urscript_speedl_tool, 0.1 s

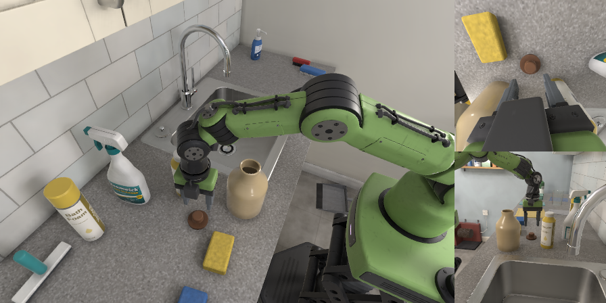R -56 565 350, 0 100 0, -97 0 23, 53. Camera 656, 3 73 69, 100 -4 0

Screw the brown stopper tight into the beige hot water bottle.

speedl(in_tool([0.001, 0.005, 0.039, 0.02, -0.01, 0.07]), a=5)
rq_move(101)
